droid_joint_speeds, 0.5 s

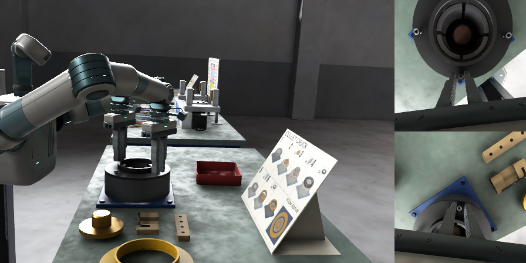R joints 122 22 -111 103 -63 76 104, 554 -66 120, 0 0 -100, -52 -86 0, 21. L joints 105 24 -80 130 111 -94 -96, 389 53 121, 0 0 -100, -41 -91 0, 21. Torso joints 544. Base. Camera 756 -1365 520, -6 98 -20, 100 7 5

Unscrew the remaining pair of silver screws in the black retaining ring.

[-0.10, 0.04, 0.15, 0.00, -0.08, 0.10, -0.72, 1.00, 0.10, 0.02, -0.10, 0.01, 0.02, 0.10, 0.75, 1.00, 0.000, 0.000, 0.000, 0.000]
